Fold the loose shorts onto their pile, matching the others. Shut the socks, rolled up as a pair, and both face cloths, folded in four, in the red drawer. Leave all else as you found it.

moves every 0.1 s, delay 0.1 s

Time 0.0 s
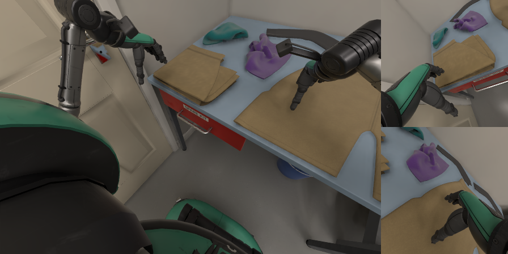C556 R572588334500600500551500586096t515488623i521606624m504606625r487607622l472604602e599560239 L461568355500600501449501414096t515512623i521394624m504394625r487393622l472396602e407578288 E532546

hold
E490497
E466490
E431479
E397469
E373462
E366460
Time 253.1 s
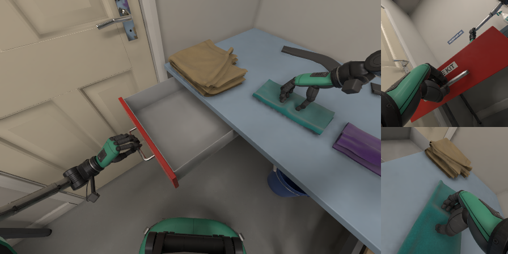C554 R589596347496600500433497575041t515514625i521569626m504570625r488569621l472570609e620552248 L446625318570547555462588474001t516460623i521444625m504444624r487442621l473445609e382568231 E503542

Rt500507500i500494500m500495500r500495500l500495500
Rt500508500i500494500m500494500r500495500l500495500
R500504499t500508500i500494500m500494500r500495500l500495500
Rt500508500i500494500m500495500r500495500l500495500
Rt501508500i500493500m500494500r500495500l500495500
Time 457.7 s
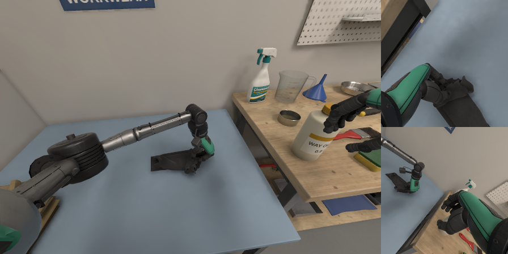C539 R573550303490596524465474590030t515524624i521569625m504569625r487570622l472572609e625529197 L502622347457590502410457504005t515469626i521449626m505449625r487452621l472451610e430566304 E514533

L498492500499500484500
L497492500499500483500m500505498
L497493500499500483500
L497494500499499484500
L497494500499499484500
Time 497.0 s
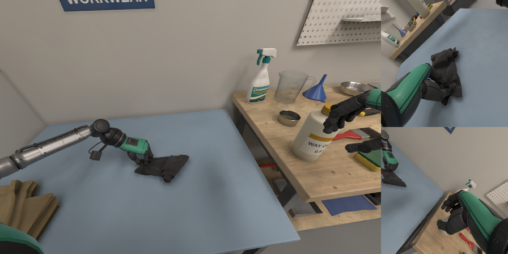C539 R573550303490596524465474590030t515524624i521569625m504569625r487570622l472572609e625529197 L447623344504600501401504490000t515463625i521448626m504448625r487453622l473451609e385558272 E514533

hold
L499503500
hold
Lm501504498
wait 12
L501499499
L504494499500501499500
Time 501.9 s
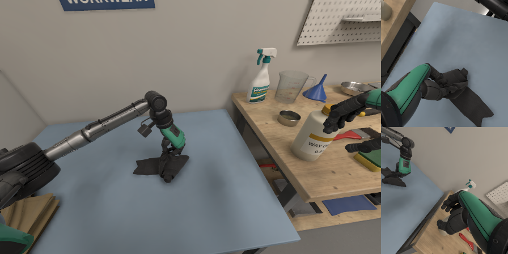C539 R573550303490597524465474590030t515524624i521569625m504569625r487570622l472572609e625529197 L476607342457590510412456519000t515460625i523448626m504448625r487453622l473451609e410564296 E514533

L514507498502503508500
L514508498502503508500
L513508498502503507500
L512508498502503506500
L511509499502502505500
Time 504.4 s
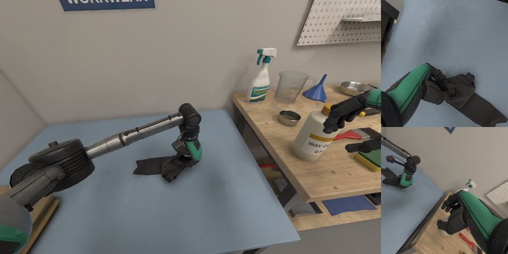C539 R573550303490597524465474590030t515524624i521569625m504569625r487570622l472572609e625529197 L486616341441579519425438523017t515469624i521437625m504437626r487437621l472437609e425567302 E514533

hold
L504493498499499497500t500503500i500497500m500497500r500497500l500496500
L508486497497499494500t500506500i500494500m500494500r500494500l500493500
L507479498496497490500l500494500
L504477499496494488500
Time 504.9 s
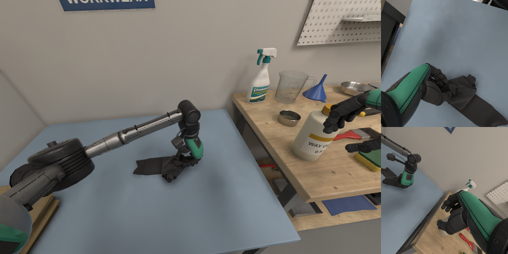C539 R573550303490597524465474590030t515524624i521569625m504569625r487570622l472572609e625529197 L489611340447583515420445523026t515474625i521433626m504432625r487432621l473430609e424567302 E514533

L498481500497493488500t500501500
L494488501498494489500
L488494502498495490500
L483495502498495491500
L477496502498495492500
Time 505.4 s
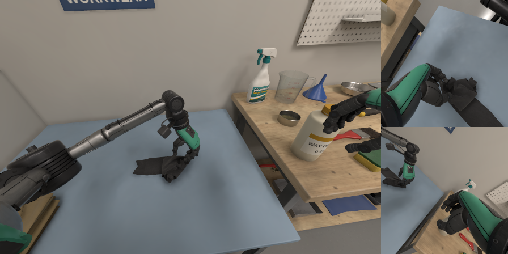C539 R573550303490597524465474590030t515524624i521569625m504569625r487570622l472572609e625529197 L486605341462592507409462516029t515475625i521432626m504431626r487431621l473429609e415566298 E514533

L474496503499495492500e471494486
L471497503499495492500
L471497503499495491500
L471498502498495491500
L472498503498495492500
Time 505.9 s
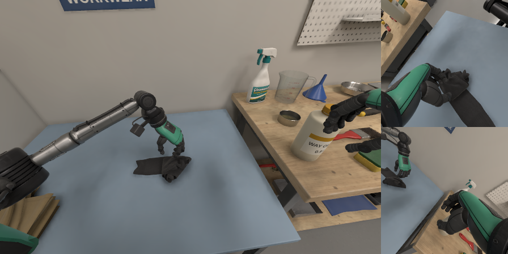C539 R573550303490596524465474590030t515524624i521569625m504569625r487570622l472572609e625529197 L473604342476597503403476509029t515475625i521432626m504431626r487431621l473429609e401564290 E514533

L474499502498495493500
L476501501499495493500
L477503500500495494500
L478504500500496494500
L479506500500496495500
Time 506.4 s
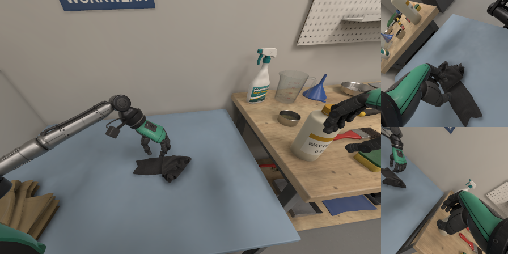C539 R573550303490596524465474590030t515524624i521569625m504569625r487570622l472572609e625529197 L461605342488599500401488501029t515475625i521432626m504431626r487431621l473429609e391560281 E514533

L479508500500496495500
L479510500500496495500
L479511500500496494500
L479513499500495494500
L480513499500495495500
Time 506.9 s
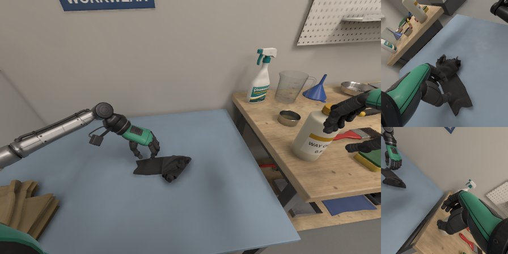C539 R573550303490597524465474590030t515524624i521569625m504569625r487570622l472572609e625529197 L450610342498600500400498493029t515475625i521432626m504431626r487431621l473429609e384556273 E514533

L487508499
L495503500
L500500500
hold
hold
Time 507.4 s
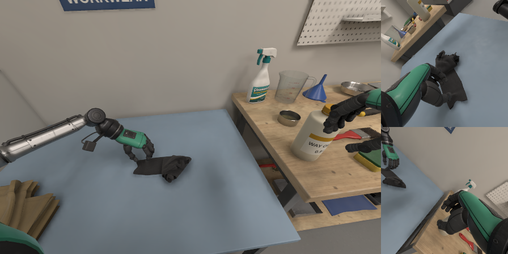C539 R573550303490597524465474590030t515524624i521569625m504569625r487570622l472572609e625529197 L448612342500600500400500491029t515475625i521432626m504431626r487431621l473429609e383554271 E514533

hold
L511495502500502500500t500502500i500498500m500498500r500498500l500498500
L521490505500505501500t500506500i500494500m500494500r500494500l500494500
L528488507500506501500
L528489507500506502500
L528491506500506501500
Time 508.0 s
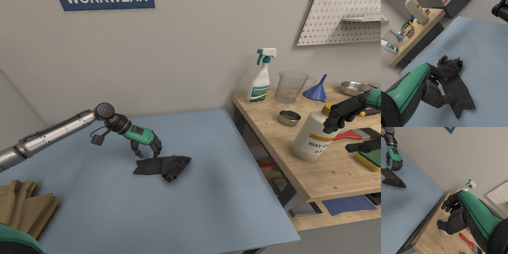C539 R573550303490597524465474590030t515524624i521569625m504569625r487570622l472572609e625529197 L457608344498600500400498498040t515480625i521426626m504426626r487425621l473424609e388560277 E514533

L527493506500507501500
L527496506500507501500
L528498506500507502500
L529499506501507502500
L529499506501508502500
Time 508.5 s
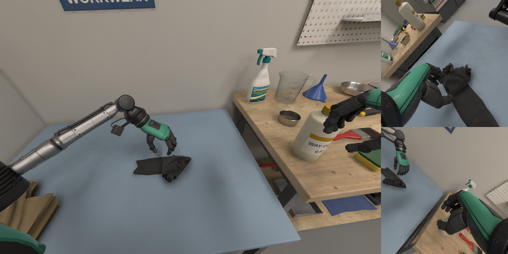C539 R573550303490597524465474590030t515524624i521569625m504569625r487570622l472572609e625529197 L471606347496600500401496510040t515480625i521426626m504425626r487425621l473423609e400566287 E514533

L529499507501508502500e525503520
L529499507501508502500
L529500506501508502500
L527500506500508502500
L518499504500505501500
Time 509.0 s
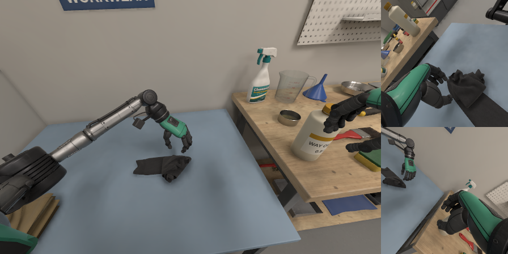C539 R573550303490597524465474590030t515524624i521569625m504569625r487570622l472572609e625529197 L486606351492600501404492525040t515480625i521426626m504425626r487425621l473423609e413567297 E514533

hold
hold
L499500499
hold
L502502496500502500500t500497500i500502500m500501500r500504500l500503500
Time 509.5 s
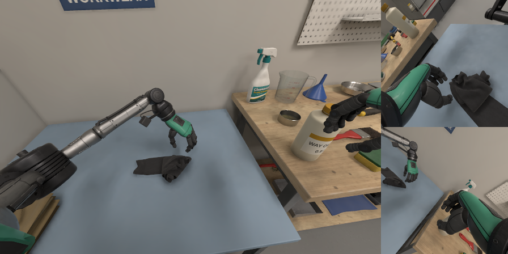C539 R573550303490597524465474590030t515524624i521569625m504569625r487570622l472572609e625529197 L487606351492600502404492526040t515480625i521426626m504425626r487425621l473423609e415567298 E514533

L506505490501505500500t501492499i500504499m500502499
L509509485501508501500t500497500i500503500m500503500r500502500l500502500
L508511485501509501500t500496499i500502499r500501500l500501500
L506512488500509501500t500492498i500505499m500503499
L504513492500508500500t500502500i500501500m500501500
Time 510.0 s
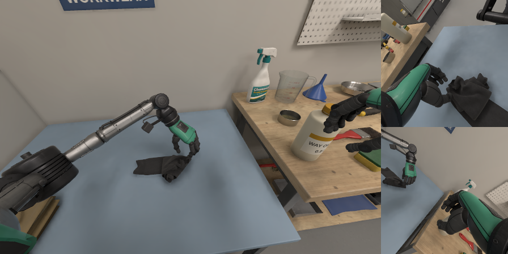C539 R573550303490597524465474590030t515524624i521569625m504569625r487570622l472572609e625529197 L490610345491599504408490537030t515474624i521430625m504429625r487429621l472426609e416569297 E514533

L502514496500506500500i500499501
L500515498
L499516500
L497518501
L497515501
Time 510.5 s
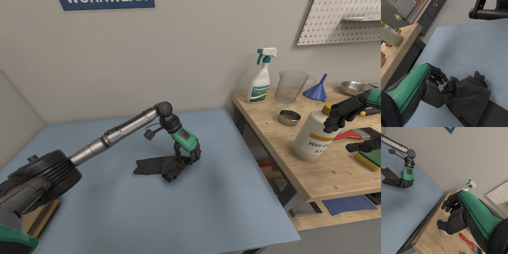C539 R573550303490597524465474590030t515524624i521569625m504569625r487570622l472572609e625529197 L490618345491599504410490542034t515477624i521429626m504429625r487429621l472426609e417572296 E514533

L498508501
hold
hold
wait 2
L499502500
L499503500
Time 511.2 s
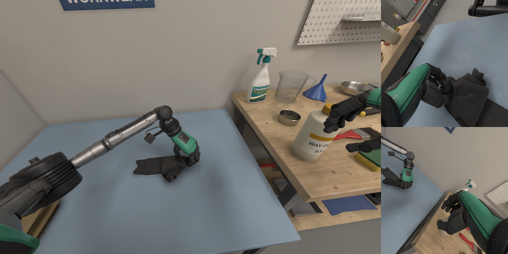C539 R573550303490597524465474590030t515524624i521569625m504569625r487570622l472572609e625529197 L490621345491599505410490542034t515477624i521429626m504429625r487429621l472426609e417572296 E514533

L499504500
L500504500t500500501
L500504500
L500504500
hold
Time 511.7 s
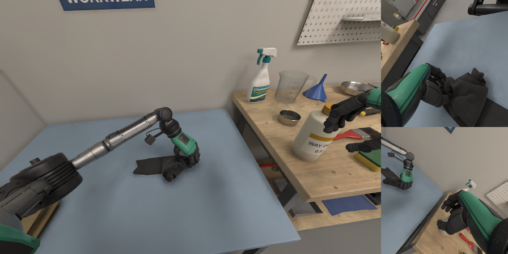C539 R573550303490596524465474590030t515524624i521569625m504569625r487570622l472572609e625529197 L490622345491599505410490542033t515477625i521429626m504429625r487429621l472426609e417573296 E514533

hold
hold
hold
Lt500500499
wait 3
Lt499499500
L499502500t499497501i500505500m500505500r500504500l500505500
L498503500t500496501i500506500r500505500
L497503501t500496500i500506500m500505500r500505500l500505500
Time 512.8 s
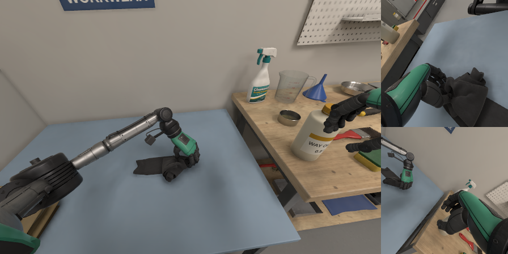C539 R573550303490596524465474590030t515524624i521569625m504569625r487570622l472572609e625529197 L489622345491599505410489542029t515476625i521433626m504432625r487432621l472430609e417573296 E514533

L496503501t500495500i500506500m500505500r500505500l500505500
L496503502t500494500i500506500m500505500r500505500l500505500
L496503501i500506500m500505500r500505500l500505500
L497503501t500496500i500507500m500505500r500505500l500505500
L496503501t500495500i500507500m500505500r500505500l500505500
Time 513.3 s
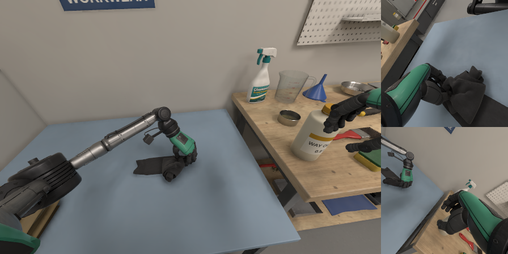C539 R573550303490596524465474590030t515524624i521569625m504569625r487570622l472572609e625529197 L488622346491599505410489542015t515470625i521441626m504439626r487439622l472437609e417573295 E514533

L496503502t500495500i500508499m500506500r500505500l500505500
L496503502t500495500i500508499m500506500r500505500l500505500
L496503501t500494500i500509499m500506500r500505500l500505500
L496503501t499494500i499504499m500506500r500505500l501505500
L496503501t499498499m500507499r500505500l501506500
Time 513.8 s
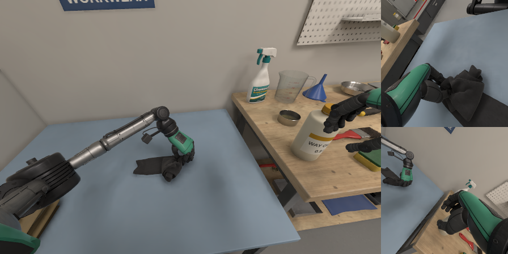C539 R573550303490596524465474590030t515524624i521569625m504569625r487570622l472572609e625529197 L486622347491599505410490542006t515467626i522446627m504446627r487447622l472445609e416572295 E514533

Lm500508499r500505500l501506500
Lt500486496i499510497m500504497r500505500
Lt502477493i499513495m500505496
Lt503469489i499516493m501506495l500501500
hold
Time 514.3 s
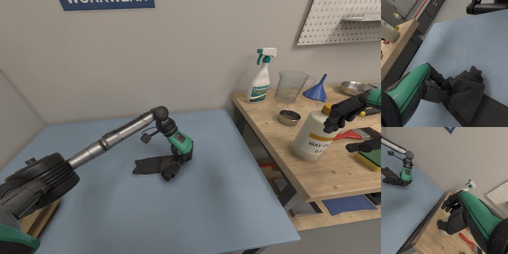C539 R573550303490596524465474590030t515524624i521569625m504569625r487570622l472572609e625529197 L486622347491599505410490542004t515466625i521447627m503448626r487453622l473451609e416572295 E514533

Li498518493
L500503500
hold
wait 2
L498499500498500496500
L497495500496499492500
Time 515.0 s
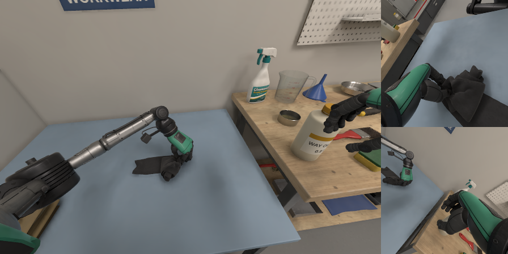C539 R573550303490596524465474590030t515524624i521569625m504569625r487570622l472572609e625529197 L486622347491599505410490542004t516466625i524448626m504448626r487453622l473451609e416572295 E514533

L496492501494498489500
L497490502494498489500
L496490501495498489500
L496491501495497489500
L495491502495496489500
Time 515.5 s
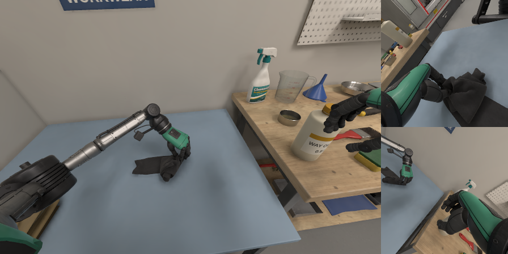C539 R573550303490597524465474590030t515524624i521569625m504569625r487570622l472572609e625529197 L485618347509600497408510539004t516466625i524448626m504448626r487453622l473451609e413573293 E514533

L495492502496496489500
L493492503496496490500
L492492502496496490500
L491492503496495489500
L490493503496495489500
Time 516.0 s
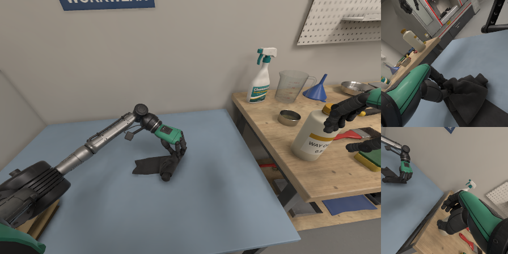C539 R573550303490597524465474590030t515524624i521569625m504569625r487570622l472572609e625529197 L482613348527596491410529531004t516466625i524448626m504448626r487453622l473451609e410575289 E514533

L490494503496496489500
L491495503497496490500
L494496502498497494500
hold
hold
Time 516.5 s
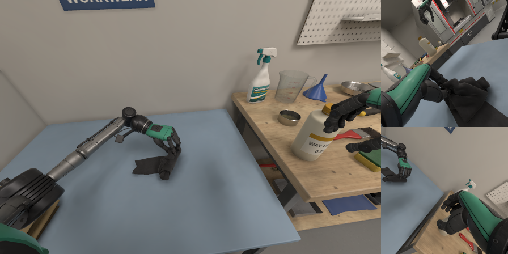C539 R573550303490597524465474590030t515524624i521569625m504569625r487570622l472572609e625529197 L479611349542590489413544524003t516466625i524448626m504448626r487453622l473451609e408576287 E514533

hold
L500500500
L498500500500499499500
L493499501499497496500
L489499502498495493500
L487499502498494492500
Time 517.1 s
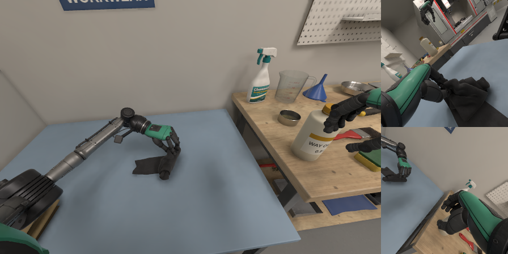C539 R573550303490597524465474590030t515524624i521569625m504569625r487570622l472572609e625529197 L477610349545589489414547521003t516466625i524448626m504448626r487453622l473451609e407577285 E514533

L487500501498494492500
L487500501499493492500
L487501501499493492500
L487500501499494493500e492501490
L488501501498494493500e492500491
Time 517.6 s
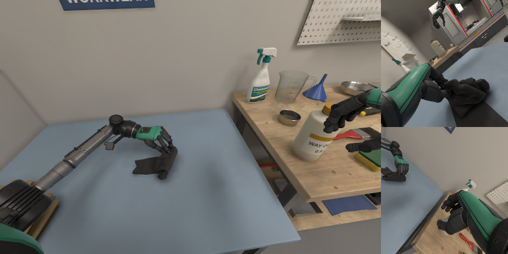C539 R573550303490597524465474590030t515524624i521569625m504569625r487570622l472572609e625529197 L471610350558581493420558511003t515466625i524448626m504447626r487453622l473451609e403579280 E514533

L488501501499493494500e492501490
L488504500499493495500
L488504500500494496500
L488505500500494496500
L489506500500494496500
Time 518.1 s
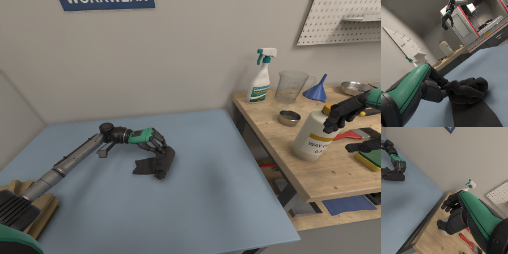C539 R573550303490597524465474590030t515524624i521569625m504569625r487570622l472572609e625529197 L466611351566575499425566501003t515466625i524448626m504447626r487453622l473451609e400580275 E514533

L490507499500493496500t503472489
L490507499500494496500
L490507498500495497500
L491508499500495497500
L493509499500495498500
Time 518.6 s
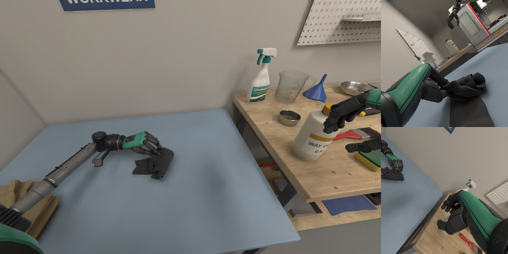C539 R573550303490597524465474590030t515524624i521569625m504569625r487570622l472572609e625529197 L461615351570571506429570494003t514465625i524448626m504447626r487453622l473451609e398582269 E514533

L493510499500495498500
L494509499500496499500
L496505499500497499500
hold
L500500500
